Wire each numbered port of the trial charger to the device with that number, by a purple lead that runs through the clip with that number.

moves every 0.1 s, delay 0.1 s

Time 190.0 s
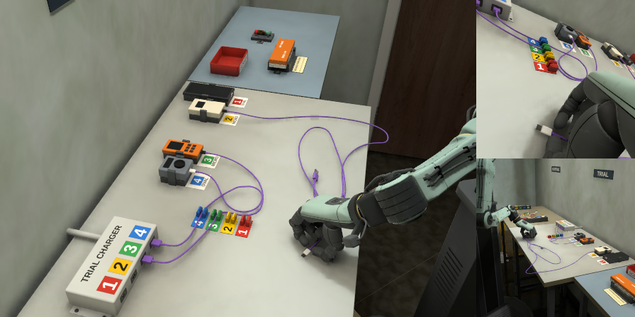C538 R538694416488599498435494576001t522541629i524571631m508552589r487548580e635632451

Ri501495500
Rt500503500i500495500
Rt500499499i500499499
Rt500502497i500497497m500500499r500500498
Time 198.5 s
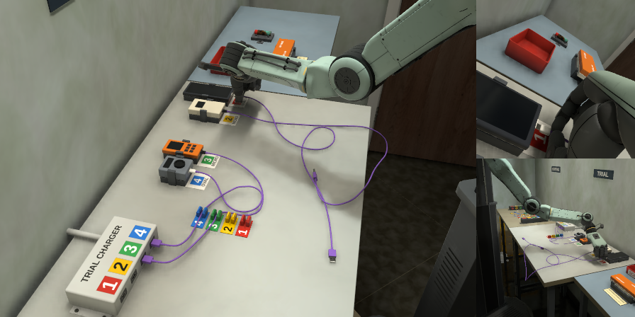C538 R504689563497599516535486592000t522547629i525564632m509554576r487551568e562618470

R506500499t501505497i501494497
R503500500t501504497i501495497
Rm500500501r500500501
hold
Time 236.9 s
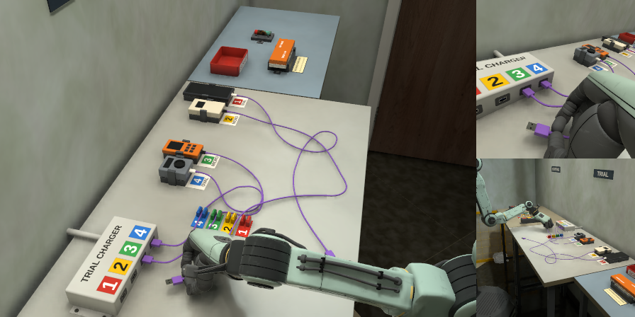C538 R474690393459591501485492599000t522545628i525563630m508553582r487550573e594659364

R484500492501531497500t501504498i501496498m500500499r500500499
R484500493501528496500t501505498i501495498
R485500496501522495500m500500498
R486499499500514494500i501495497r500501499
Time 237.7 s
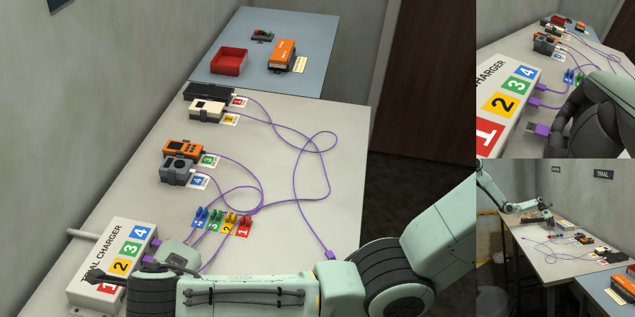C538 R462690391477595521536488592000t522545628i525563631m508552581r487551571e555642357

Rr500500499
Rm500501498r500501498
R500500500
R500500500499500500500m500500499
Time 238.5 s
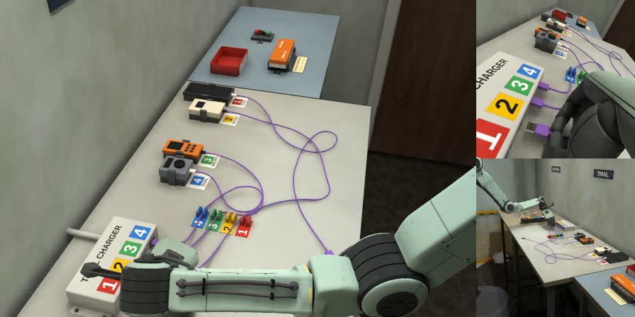C538 R462690391477596517537493593000t522545628i525563631m508554578r487551569e553640358

R500500501495502502500
R500500501497501501500m500500499
hold
hold
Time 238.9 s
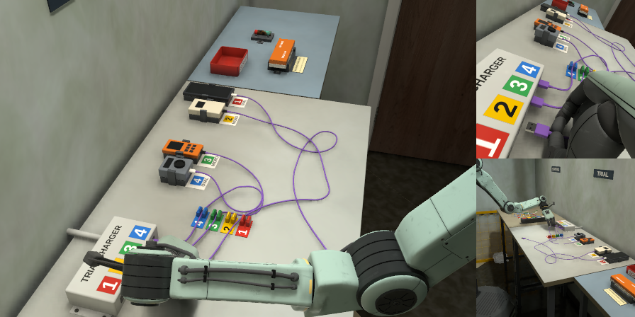C538 R462690392475596511539499592000t522545628i525563631m508554578r487551569e553641360

R499499500500500501500
R498499501
R498500501
R497500501
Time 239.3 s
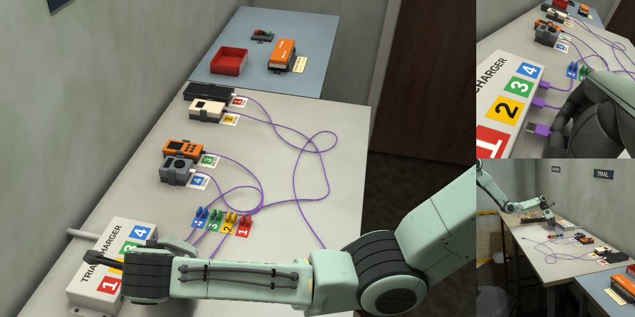C538 R461690392474596511539500592000t522545628i525563631m508554578r487551569e553641360

R497500501
R497500501
R497500501
R497499501
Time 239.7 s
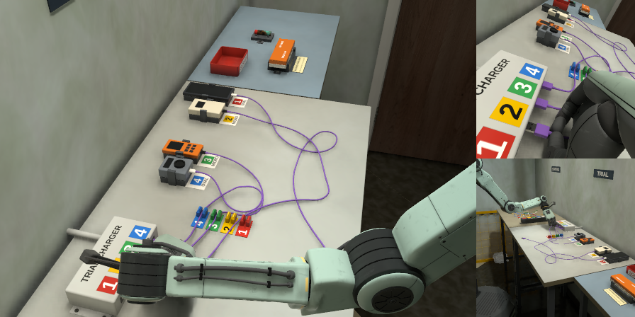C538 R460690392474596511539500592000t522545628i525563631m508554578r487551569e552640360

R497499500
R497500500
R496500500t501505498i501496498
R496500501t501504498m500500501
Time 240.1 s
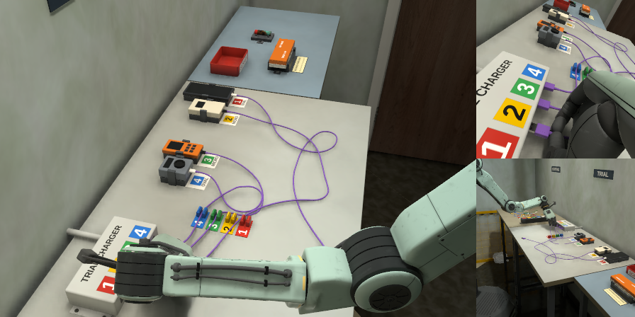C538 R459690392475596511539500592000t522545628i525563631m508554578r487551569e551639360

R496499501m500500502r500500501
Rr500499502
Rm500499502r500499503
Rm500499502
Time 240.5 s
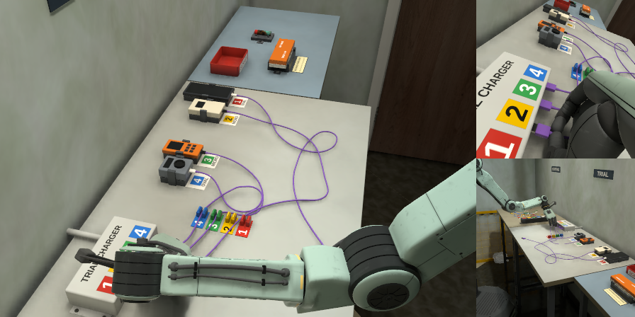C538 R458690392475596511539500592000t522545628i525563631m508553579r487550571e550638360

Rm500499502r500500502
R496500500
R494500501
R493499501m500500501
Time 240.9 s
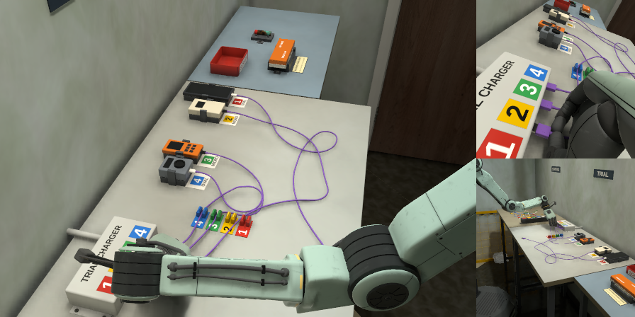C538 R458690392475596511539500592000t522546628i525563631m508552582r487550573e550638360

R492499501
R491499501
R491499501
R490499501
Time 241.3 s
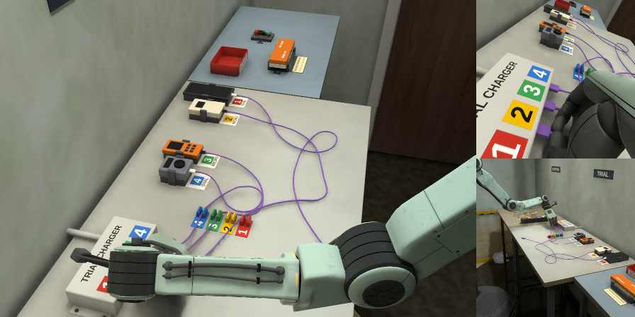C538 R456690393475596511540499592000t522546628i525563631m508552582r487550573e548637360

R489498501
Rt501504498i501494497m500501499
Rt501502499i501495498r500500499
Rt501502499
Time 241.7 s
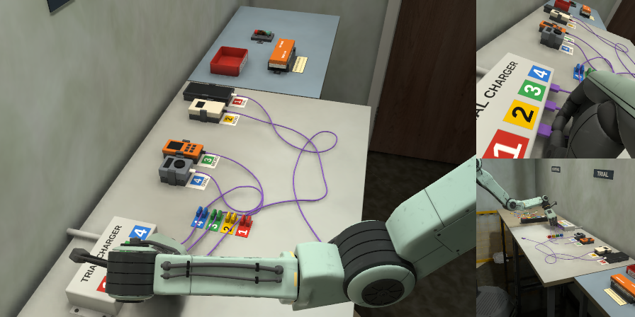C538 R456690392475596511540499592000t522547628i525564631m508553582r487550573e547636360

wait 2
R493499500t500499500i500499498m500500502r500499502
R497499499t500494501i499505499r500499505
R500499499t500491501i499510499m499502504r500499507
R505498498t501491502i499510500m499500503
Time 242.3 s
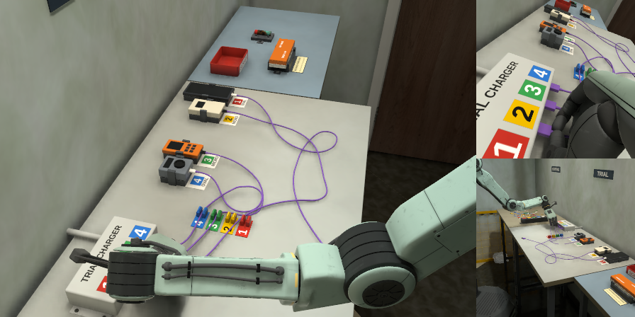C538 R456690392474596511540500592000t522546628i525566631m508553583r487549575e548637360

R509494496t501492501i499506500m500500503
R512489498500499499500t500497500m500500502
R514485507500492499500t500500499m500500502
R517485517500484498500t500501500
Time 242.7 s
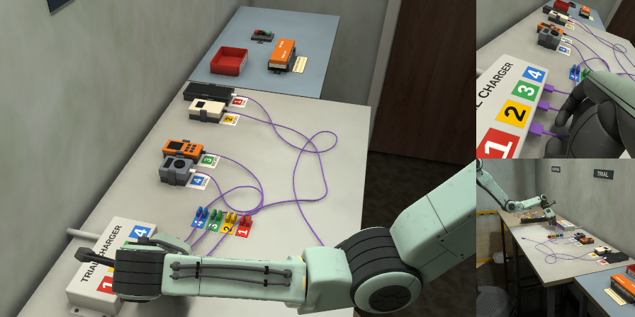C538 R459687391474596511539500592009t522536629i524576630m508554587r487548579e551639360

R522490524500478497500i500499500m500499502
R526496529501473496500
R527499530502471496500
R527499530502470497500
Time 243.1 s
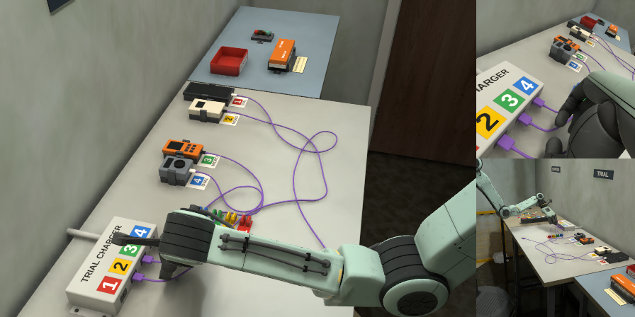C538 R468682400477597503507499600008t522537629i524575630m508553589r487548579e567649365

R526499529503471498500
R526500529503472498500
R525500527503473498500
R523499526503474498500
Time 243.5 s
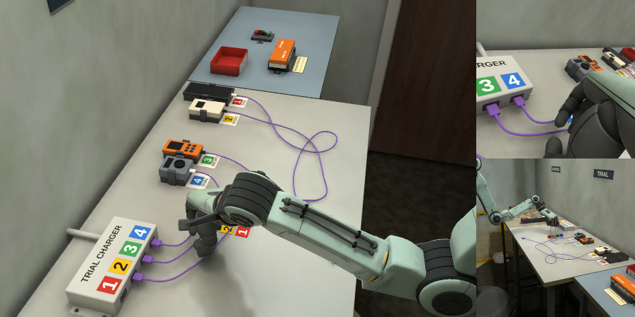C538 R480682413481598497463496593008t522537629i524575630m508553589r487549579e585656370

R522500525503475498500
R523502526503475498500
R521505524503479499500
R516510519502487500500
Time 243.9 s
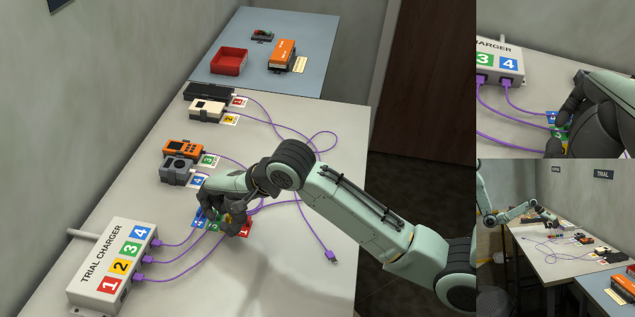C538 R491682424486599494430494571008t522537629i524575630m508553589r487549579e595658373

R510512512501494500500
R504507505
R501502501
hold
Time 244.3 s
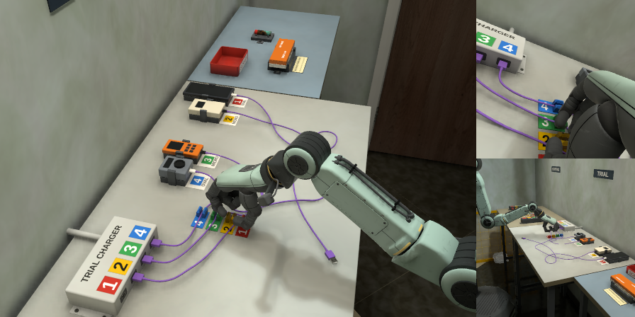C538 R496686430486599494422493562008t522537629i524575630m508553589r487549579e598659373

R500500500
R499502499500499500500
R496509495500495499500
R495514493501493499500
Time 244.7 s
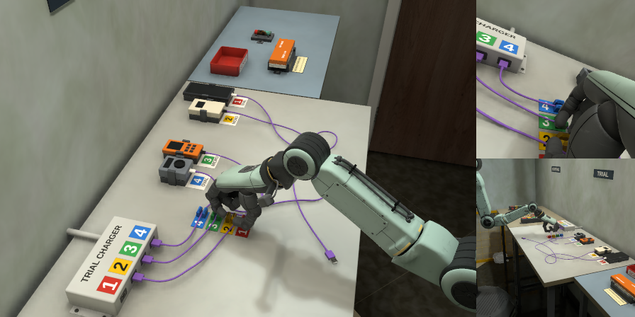C538 R495687430487599494421493561008t522537629i524575630m508553589r487549579e598659373

R496514495501494500500
R498512497500496500500
R499509498
R500506500
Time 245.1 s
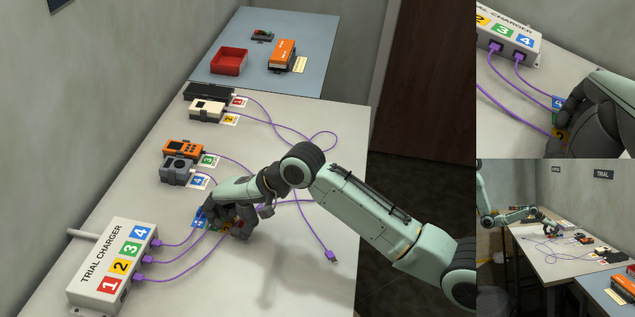C538 R494692427488599494416493554008t522537629i524575630m508553589r487549579e598659373

R500503500
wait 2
Ri500499500
Rt500503500i500496500
Rt500504500i501495500
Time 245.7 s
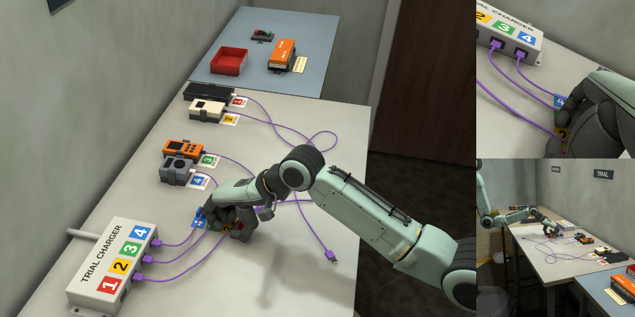C538 R494694427488599494416493554007t522537629i524575630m508553589r487549579e599659373

Ri501495500
Rt500503500i501495500
Rt500503500i500495500
Rt500503500i500495500
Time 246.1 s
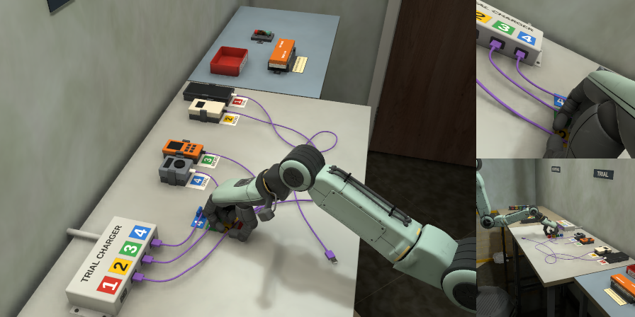C538 R494694427488599494416493554000t522542629i525568631m508553589r487549579e599659373

Rt500504500i500495500
Rt500504500
Rt500504500
Rt500505500i500498500
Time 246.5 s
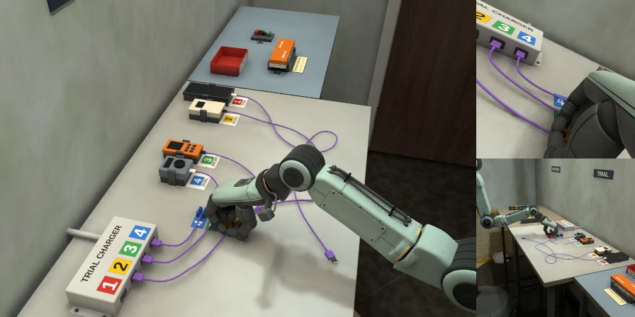C538 R494694427488599494416493554000t522546629i525563631m508553589r487549579e599659373

Rt500505500i501496499
Rt500505499
Rt500502498i500497498
Rt501506496i501494496m500500498r500500498
Rt501509494i502491494m500500496r500500496
Ri502491494
R500498500m500500496r500500496
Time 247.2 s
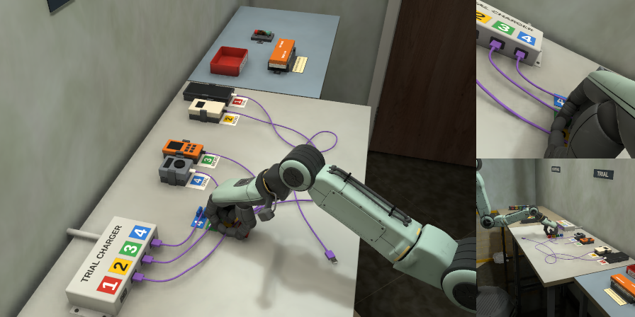C538 R494694427488599494416493554000t522548630i525563632m508553587r487549577e599659373

R500492500m500500496r500500497
R500487501500498500500m500500496r500500497
R500488502500493500500m500500496r500501497
R500491504499489501500m500500496r500501497
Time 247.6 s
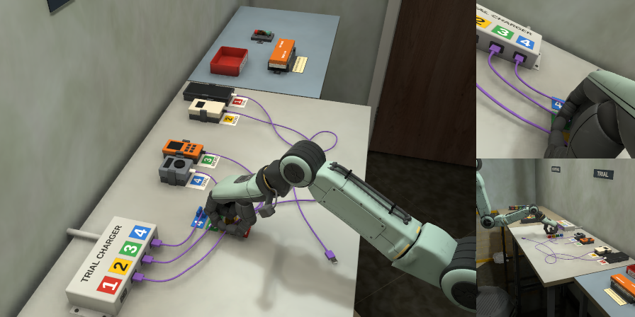C538 R494691427488599494415493553000t522548630i525563631m508553582r487549573e598659373

R499495506499485500500m500500497r500501497
R498497507500483500500m500501497r500501497
R499499506500487500500
R500499504500492500500m500501498r499501498
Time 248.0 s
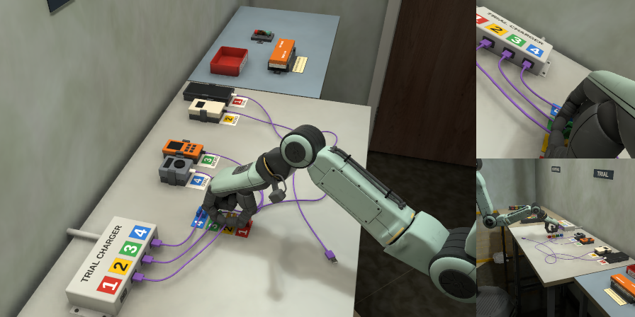C538 R493688429489599491406493534000t522548630i525563631m508553577r487550569e595658378

R501500501500496500500r499501499
hold
Rr500501500
hold
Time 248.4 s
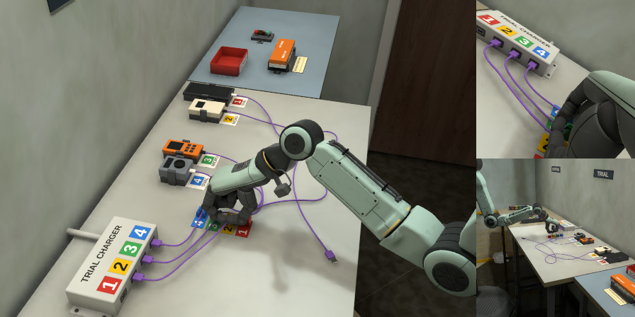C538 R494688430490599490404493526000t522548630i525563631m508554575r486551567e593657380

R498497501
R493490501499503500500
R488487502499504500500
R483491503
R484497502
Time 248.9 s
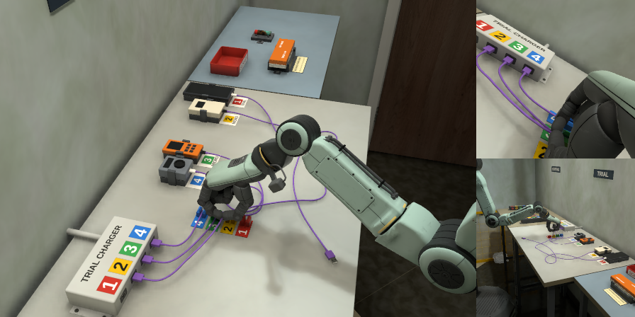C538 R491684431490599490405493530000t522548629i525563631m508554575r486552567e591656381

R493503502
R504506501
R510507500
R510505500
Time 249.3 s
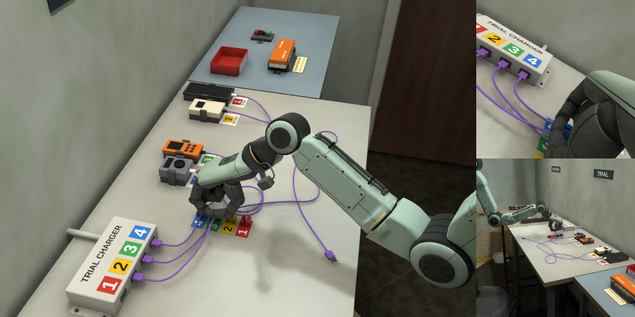C538 R487685432490599490405493530000t522548629i525563631m508554575r486552567e589655383

R505503500
hold
hold
hold
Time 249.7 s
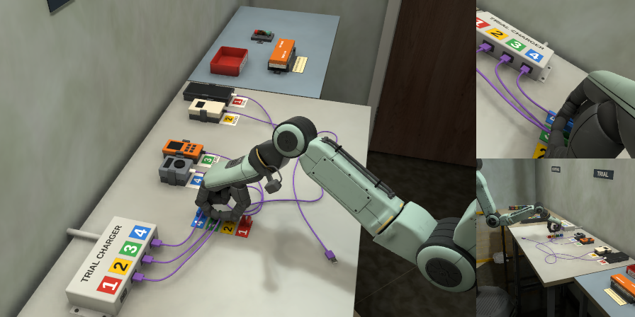C538 R490686432490599490405493530000t522548629i525563631m508554575r486552567e591656382

R500503500501500500500
R500507501
R501508501
R503506500
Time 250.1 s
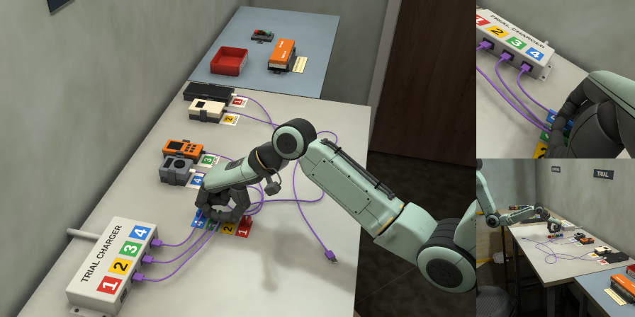C538 R490688432490599491405493530000t522548629i525563631m508554575r486552567e591656381

R505505499
R506505498
R507505498t501510495
R506505498
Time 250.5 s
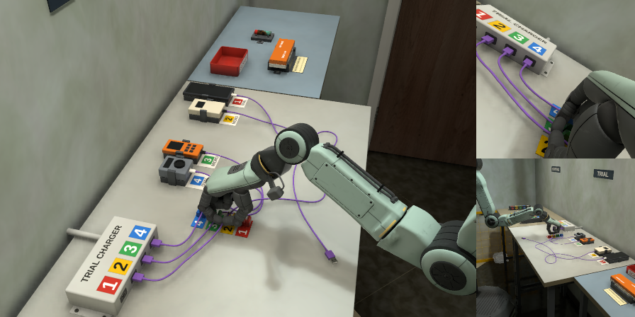C538 R492690432490599491405493530000t522548629i525563631m508554575r486552567e593657380

R504505497
R502506495
R500504491
R498501488
